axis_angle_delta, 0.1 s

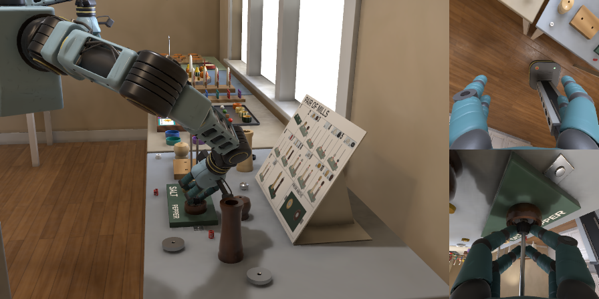R 365 -275 62, -4 67 -74, -100 -5 0, 18, tips 18 -17 131, 19 17 131, -19 8 128, -19 -7 128. L 355 299 341, 0 0 -100, 0 -100 0, 112, tips 19 66 131, 19 -66 131, -19 -66 131, -19 66 131. Base. Camera -269 -1203 542, 59 75 -31, 79 -62 1

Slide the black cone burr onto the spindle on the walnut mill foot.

right position: 0.0 0.0 0.0; gripper: 2.6; thumb: 0.0 -0.5 0.0; index: 0.0 0.5 0.0; middle: 0.0 0.5 0.0; ring: 0.0 -0.5 0.0
base: 0.0 0.0 0.0
